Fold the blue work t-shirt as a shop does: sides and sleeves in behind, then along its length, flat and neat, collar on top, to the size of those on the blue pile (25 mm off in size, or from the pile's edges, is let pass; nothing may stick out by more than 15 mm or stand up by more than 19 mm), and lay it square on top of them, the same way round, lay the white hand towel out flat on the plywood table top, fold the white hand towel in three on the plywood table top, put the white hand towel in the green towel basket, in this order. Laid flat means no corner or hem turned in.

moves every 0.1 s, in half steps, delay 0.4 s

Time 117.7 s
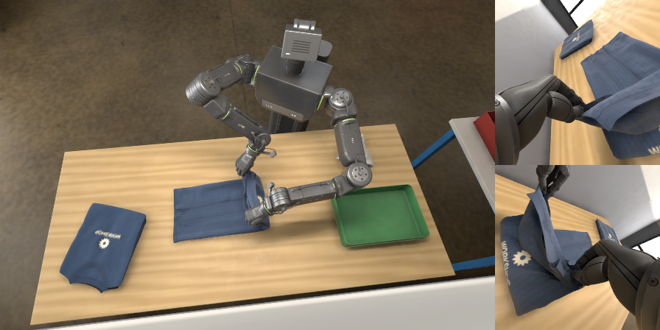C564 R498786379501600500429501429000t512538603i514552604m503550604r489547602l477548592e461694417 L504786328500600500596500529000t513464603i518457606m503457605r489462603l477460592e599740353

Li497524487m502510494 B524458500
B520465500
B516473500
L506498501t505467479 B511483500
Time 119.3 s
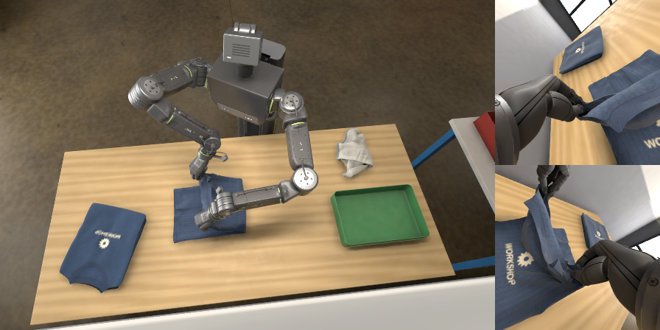C564 R457786376501600500429501429000t512538603i514552604m503550604r489547602l477548592e419694413 L463786324500600500596500529000t513462603i519456606m503458605r489462603l477460592e558740350

hold
hold
hold
hold
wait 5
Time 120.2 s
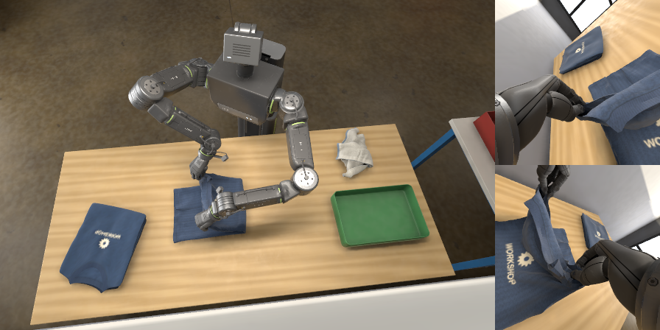C564 R457786376501600500429501429000t512538603i514552604m503550604r489547602l477548592e419694413 L463786325500600500596500529000t513461602i519456606m503457605r489462603l477460592e558740350

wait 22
R490514502501504498500 L488514501
R479530500502506496500 L478528499501502498500
R471542498502508496500 L470542497500504496500
R469544499504510497500 L468544497500504496500
R471544498504510497500 L468544497499504497500
R472544501504510497500 L470544497499504497500
R471544498502510496500e484530496 L470544497499504497500
R470546500502510496500e487532495 L468544497499504497500
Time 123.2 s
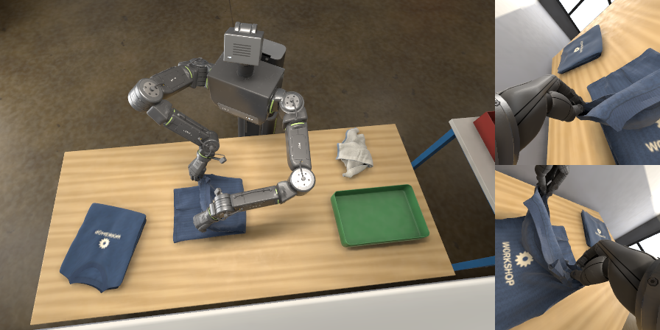C564 R454791375502600501427502432000t512538603i514552604m503550604r489547602l477548592e417698413 L460791324501600501596499528000t513461602i519456606m503457605r489462603l477460592e553743350

R469546499503510495500e486530497 L467544498501504498500
R470546500503510495500 L467544498501504498500
R471544498502510496500 L468544497501502498500
R471544498502510496500 L468544497499502497500
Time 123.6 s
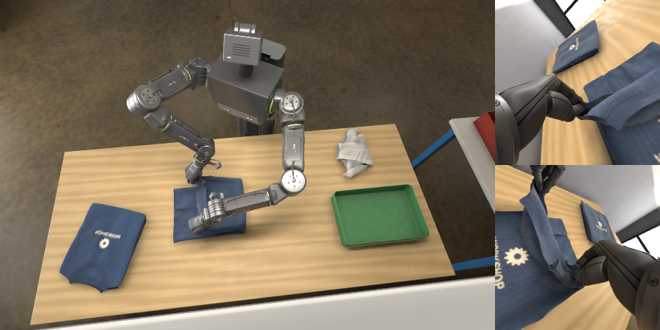C564 R449798375504600503423505436000t512538603i514552604m503550604r489547602l477548592e414704412 L455798323503600501597497526000t513461602i519456606m503457605r489462603l477460592e545746351

R471544498504508497500e475546505 L468544497500504496500
R470544500504510497500e468554510 L468544497
R470544500504510497500 L470544497500504496500
R470544500502510496500 L468544497499504497500
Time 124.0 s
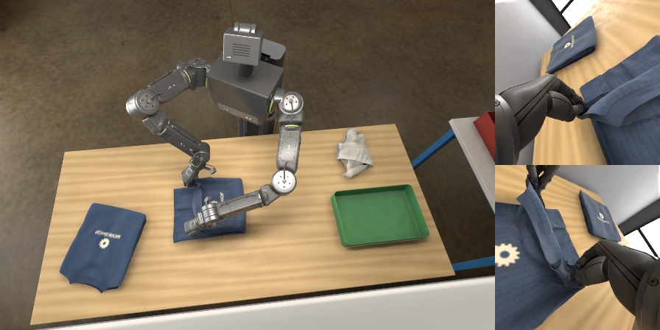C564 R444806374507600504420508441000t512538603i514552604m503550604r489547602l477548592e412709411 L449806322505600502597495524000t513461602i519456606m503457605r489462603l477460592e537750353

R471544498503510495500e479548509 L468542497499504497500
R473542499502508496500e475552514 L472542497
R480530499502506496500e480540512 L480528499499502497500
Re489528508 L490514502
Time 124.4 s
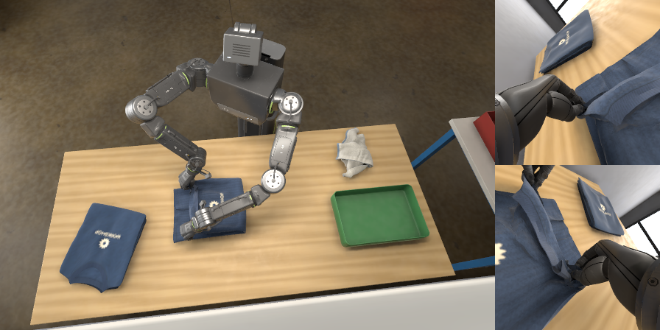C564 R439815374510599506417512446000t512538603i514552604m503550604r489547602l477548592e407717413 L443815321507600502597492521000t513461602i519456606m503457605r489462603l477460592e527754356

hold
hold
hold
hold
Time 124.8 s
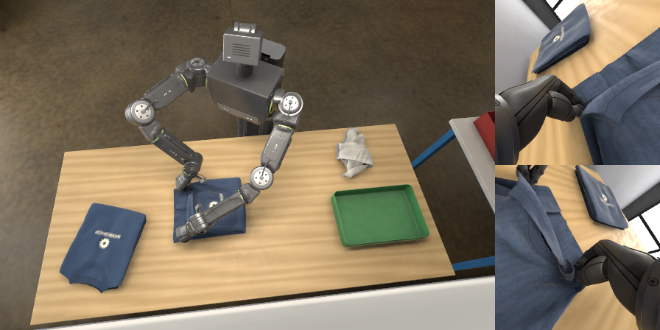C564 R435820373512599507415514450000t512538603i514552604m503550604r489547602l477548592e404724415 L439820320509600502598491520000t513461602i519456606m503457605r489462603l477460592e519756361

hold
hold
R504498502 L505496503
hold
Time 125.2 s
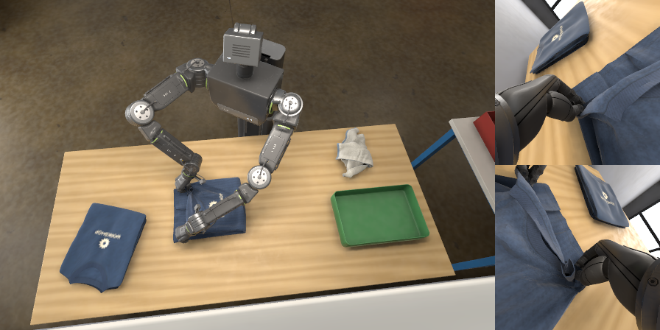C564 R435821373512599507415514450000t512538603i514552604m503550604r489547602l477548592e404724415 L439821320509600502598491520000t513461602i519456606m503457605r489462603l477460592e519756361

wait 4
R493502501499502502500 L495500502498500504500
R486504501499504502500 L487502500498500508500
R479504500500506500500 L480504499497500510500
R477504501500506500500 L479504498499500511500
R477504501500506500500 L478504499497500510500
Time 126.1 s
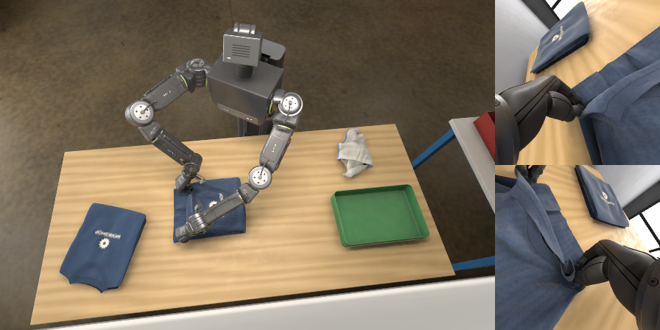C564 R435821373512599507415514450000t512538603i514552604m503550604r489547602l477548592e404724415 L439821320509600502598491520000t513461602i519456606m503457605r489462603l477460592e519756361

R479506500500506500500 L479502500498500508500
R486504501 L487502500499500506500
L495500502
hold
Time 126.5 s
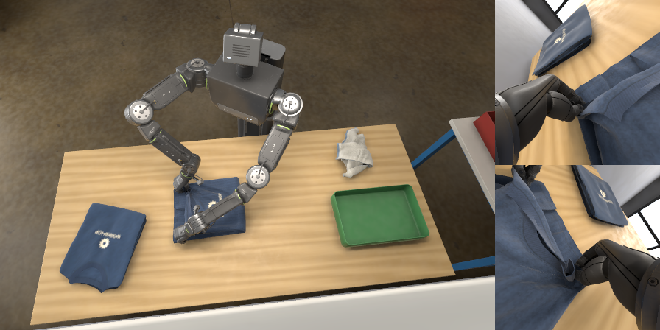C564 R432821373512599506413514452000t512538603i514552604m503550604r489547602l477548592e402725416 L435822319503600501598496520000t513461602i519456606m503457605r489462603l477460592e515757363

hold
hold
hold
hold
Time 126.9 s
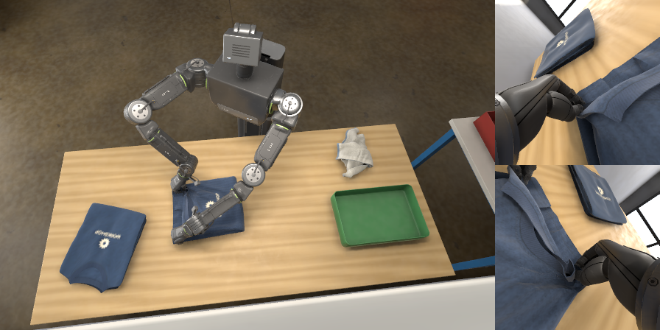C564 R430822373513599506412514454000t512538603i514552604m503550604r489547602l477548592e401725417 L432822319500600500598500520000t513461602i519456606m503457605r489462603l477460592e513758365

hold
L504496505
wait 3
R500498500499500502500t506532478 L501498503499498502500t505470480
R498498499498502504500t504521487i503487495m500496498r500504500l499504500 L498498504498498504500t503481489i497516493m501504497r499494501l499496500
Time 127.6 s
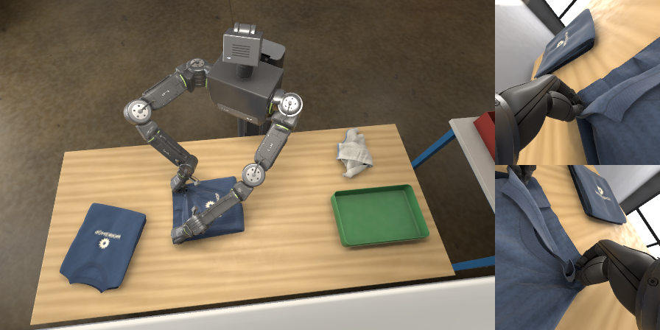C564 R430822373513599506412514454000t512538603i514552604m503550604r489547602l477548592e401725417 L433822319500600500598500520000t513461602i519456606m503457605r489462603l477460592e513758365

R496498500497502505500t501498498i503499499m500505500r500509500l500507500 L498498504497498505500t500504500i499495500m501491500r499484501l497485501
R496500500497502505500t500480501i503509501m500512501r500513500l499514500 L496496503499498506500t499521502i500484499m501485500r499477501l499479501
R497500501497502505500t499477502i501512502m500512501r500509500l500512500 L496496503499496506500t500524502i498482499m501487499r500482499l500483500
R497500501497502505500t499477501i501511501r500507500l500509500 L496496503499496506500t500522502i498485499m500487500r501490499
R497498501497502505500t500484500i500504500m500503500r500504500 L498498504499496506500t500509500i499494499m500493500r501496499l501494499
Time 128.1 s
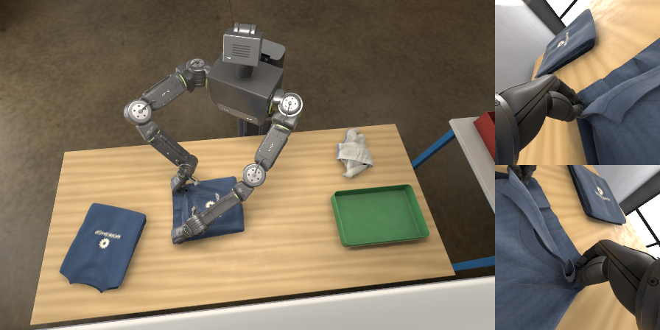C564 R429822373512599506412513455001t513538603i516552604m503551604r489549602l477550592e402725417 L432822319499600500598501520000t513461602i520455606m503456606r489459603l477458592e514758364

R498498499499502506500t500490499 L498498504499498506500t500502500l501496499
R498498499498502508500i500499500 L496498503499498506500t500499500
R498498499t500501500 L496496503497498505500t500499500
R498498499497502505500t500504501 L496496503496496507500i500500501
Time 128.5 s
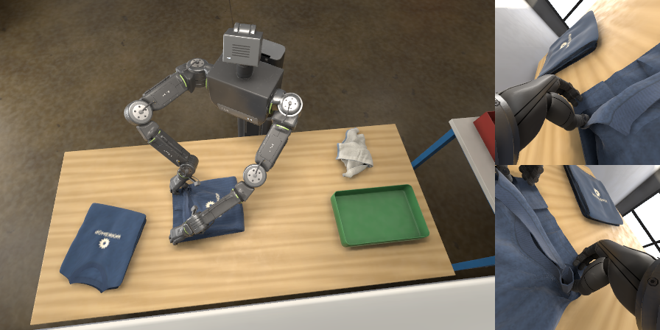C564 R428822373509600504411510456036t512515604i518563605m503563605r489561602l476564592e402726416 L431822319496600499597504522034t513485605i518437605m504439605r489438603l476439592e514759364

R496498500497502505500t500506501 L496496503496496507500
R488498501497502505500t500505500 L492496502497494510500e495500504
R479496500497502505500t500504500 L485494503498492512500
R474496502498504504500 L480492503498492512500
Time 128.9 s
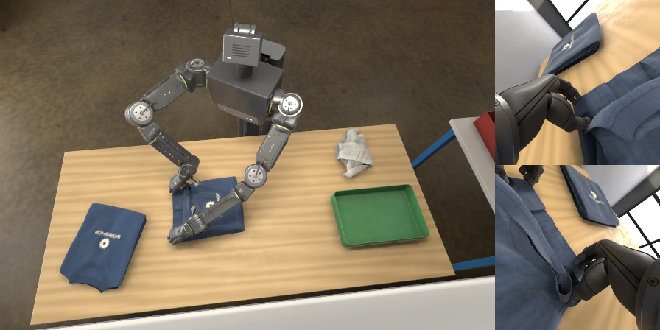C564 R427822372505600503410506457040t512510604i518563605m503563605r489563602l477565592e403726416 L430822319492600498597508524035t513485604i518437605m504437605r489437602l477435592e515760364

R472496501498504504500 L478492504495490513500
R470494500498504504500 L478492502495490513500
R470492500498504504500e494492506 L480490503495490513500
R477482501 L486480504
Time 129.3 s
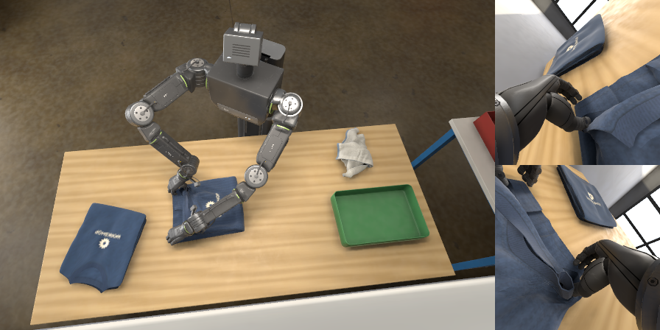C564 R425822372502600501409503458035t513515604i518562605m503563605r489563602l477565592e402726416 L428822319487599496595514527035t513484604i518437606m504437605r489437602l477435592e515760365

R484470501 L490470506498496504500
R488462501499500502500 L494462506500498500500
R491460500 L496460507501500498500
R495470502 L497468505
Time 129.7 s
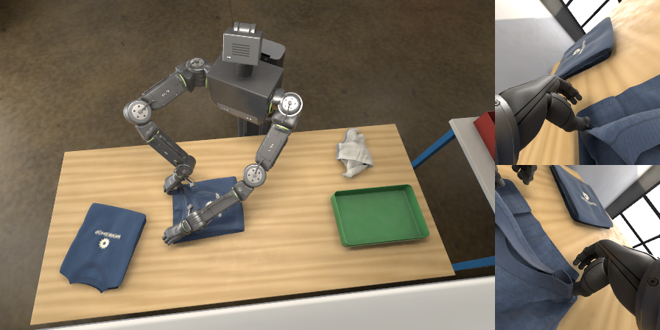C564 R419821372501600500408501460034t513516604i518562605m503563605r489563602l477565592e401724418 L423820318480598493592522532035t513484604i518437606m504437605r489437602l477435592e514760366

L500482504
hold
hold
hold
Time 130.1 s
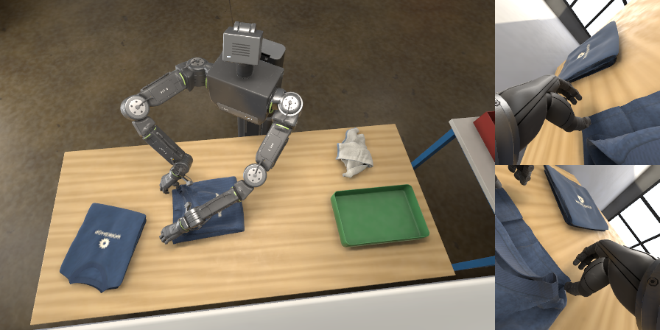C564 R417815372500600500408500460034t513516604i518562605m503563605r489563602l477565592e399720420 L422815319480598493592521533035t513484604i518437606m504437605r489437602l477435592e515757364

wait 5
R502498501t500499500i500501500r500501500l500501500 L504496505r500499500l500499500
R505488498498500504500t500494500i500507500m500506500r500507500l500506500 L508488506501502498500t500506500i500494500m500494500r500494500l500496500
R508476493497500505500t500488500i500512500m500512500r500512500l500512499 L511478508500506496500t500511500i500488500m500488500r500488500l500489500
R512466490495500509500t500484500i500516500m500516500r500515500l500514497e515478490 L515470510500508496500t500516500i500484500m500484500r501485500l500487499
R510462490495500509500t500483500i500514500m500517500r500514500l500513495 L517468511500508496500t500518500i500483500m500483500r500483500l500487496
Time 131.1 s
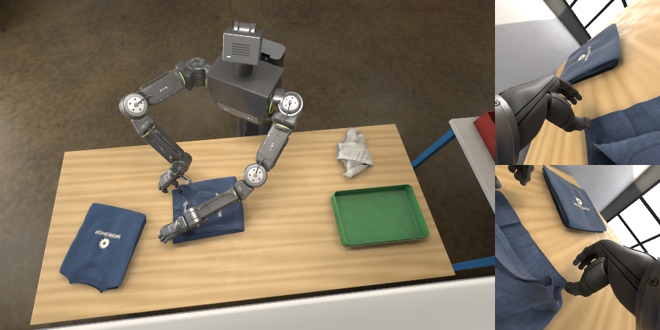C564 R417814372500600500408500460034t513516604i518562605m503563605r489563602l477565592e399720420 L421814319480598493592521533035t513484604i518437606m504437605r489437602l477435592e515757364

R512462490497500510500r500511500 L518468514502508496500l500491496
R512462490497500510500i500506500 L520470513502508496500
R519476490497500510500l500505498e524486481 L523478512501508498500e526486485
R524488490496500507500e533490472 L530490511501508498500
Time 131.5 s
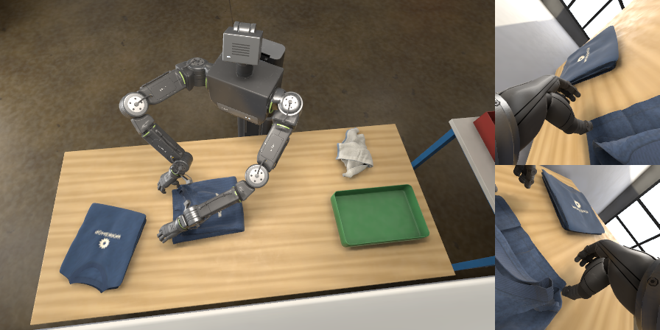C564 R418810370496600498409496460068t512499605i518579606m503580606r489579603l477579590e401717419 L423810320482598494594519529068t513500605i518420606m504421606r490420603l477422590e518755361

R529498488496500507500e541492465 L536498513500508500500l500498499
R531502489496500507500e540496467 L538502513
R532504492496500507500e537500470 L539504512500506500500
R532504492496500507500 L538504513500508500500
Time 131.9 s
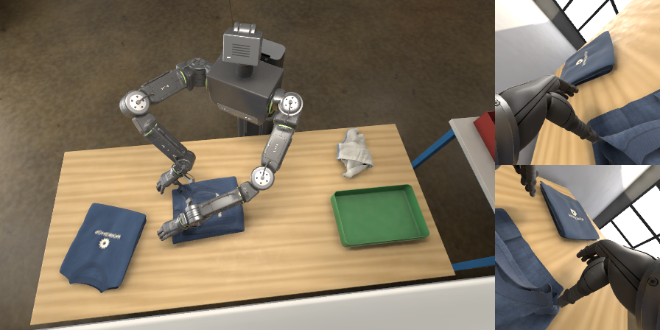C564 R421805368491600496409490460080t512493604i518586605m503586605r489585603l477584588e404714417 L426806322483598495595517525079t513507604i518416606m504415605r489414603l477416588e523753358

R530504491496500507500 L538504513500508500500
R528504490497500505500 L534504513502508501500
R519502494498500504500 L525502509
R512502499
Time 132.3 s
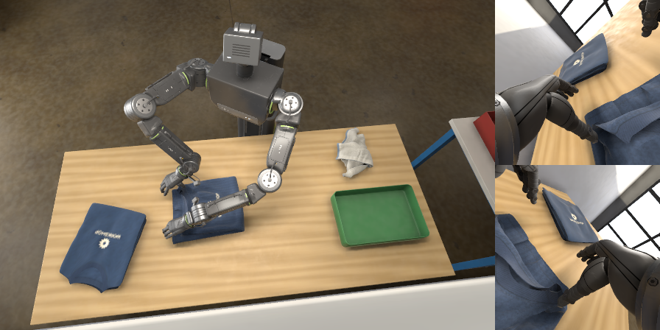C564 R425806366487599494409486460079t512493604i518585605m503586605r489585603l477585587e410713411 L432807323483598496596517522079t513507604i518416606m504415605r489414603l477415587e531754355

hold
R501500503
hold
hold
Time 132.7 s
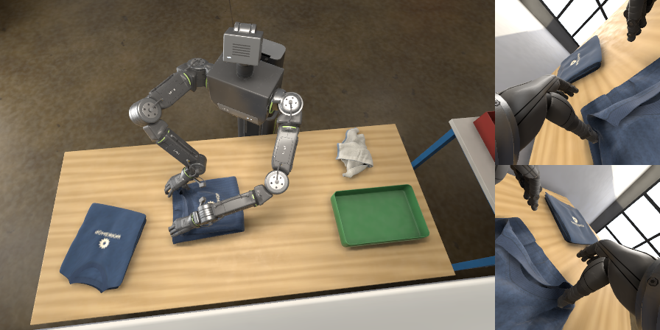C564 R429806365484599493410483461079t512493604i518585605m503586605r489585603l477585587e413715409 L437808325483598497597518518079t513507604i518416606m504415605r489414603l477415587e536755355

hold
hold
hold
L499498502
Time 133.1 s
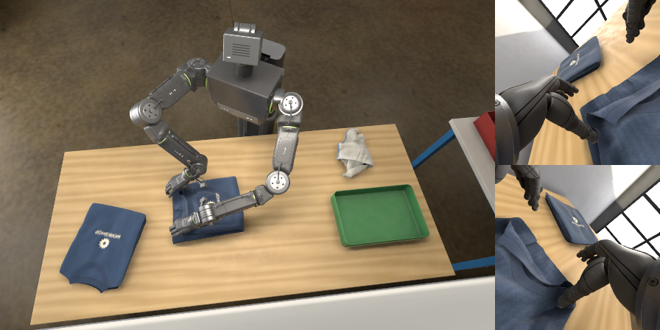C564 R429807365484599493410483461079t512493604i518585605m503586605r489585603l477585587e414715409 L437808325483598497597518518079t513507604i518416606m504415605r489414603l477415587e536755355

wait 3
R497512501 L499512502
R495526502e506518492 L495526502
R492536502 L492538502
R490540502 L492542502
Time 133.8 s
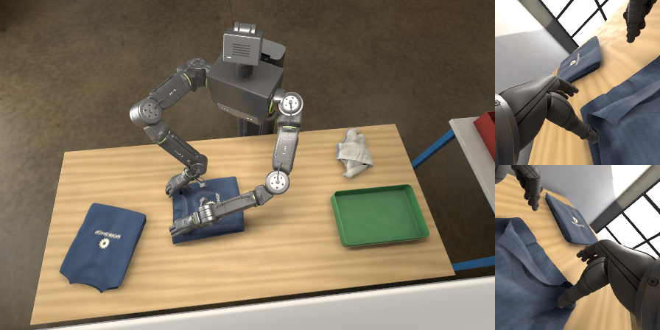C564 R429807365484599493410483461079t512493604i518585605m503586605r489585603l477585587e414715409 L437808325483598497597518518079t513507604i518416606m504415605r489414603l477415587e535755355

R489540503 L493542501
R489538503 L490538502
R485526503 L485528499
R477514501 L478512499499496502500
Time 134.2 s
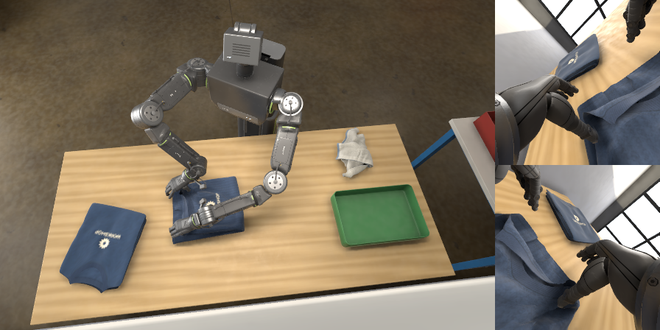C564 R428812365484599493410483461079t512493604i518585605m503586605r489585603l477585587e414718408 L436813324483598497597518518079t513507604i518416606m504415605r489414603l477415587e533757356

R472504501 L474504498498496504500
R470500500 L472498497498494504500
R469500499 L472498497498494504500
R470500497e492494507 L473496495498494504500
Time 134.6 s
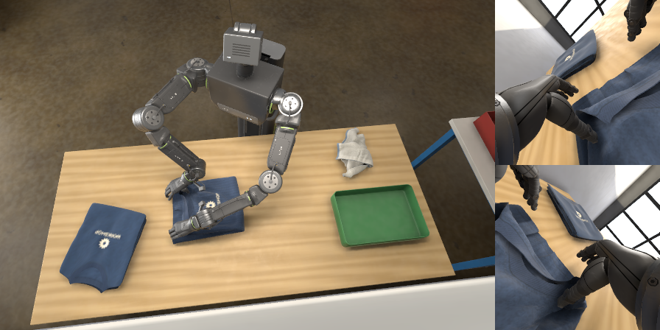C564 R424817365484599493410483461079t512493604i518585605m503586605r489585603l477585587e413722408 L432819324482598497597518519079t513507604i518416606m504415605r489414603l477415587e528760359

R470500497 L472496497497496505500
R471498498 L473496495497496505500
R470498497 L472496497498494504500
R470498500 L472498497498494504500
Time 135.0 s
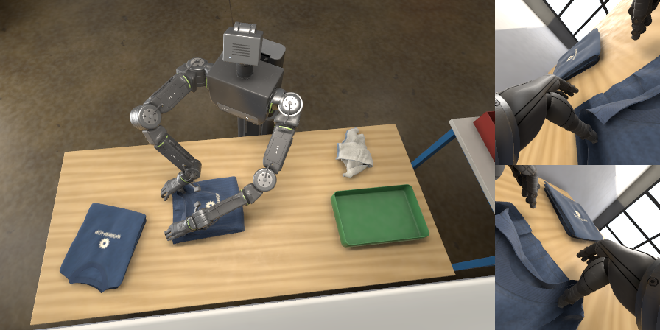C564 R420818364484599493410483461079t512493604i518585605m503586605r489585603l477585587e411722410 L428819323481598496596520521079t513507604i518416606m504415605r489414603l477415587e523761361

R470500500 L471498496498494504500
R470500500e482508513 L474498498498496504500
Re485510510 L484498501
R491498500 L494498503499498502500
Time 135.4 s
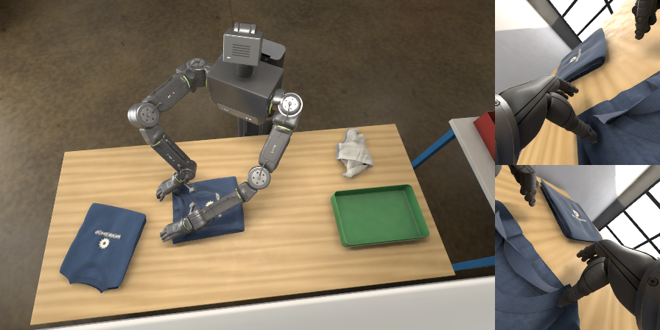C564 R415818364484599493410483461079t512493604i518585605m503586605r489585603l477585587e409721411 L423819322478597494595522524079t513507604i518416606m504415605r489414603l477415587e516761364

L501498503
hold
R502498501
hold
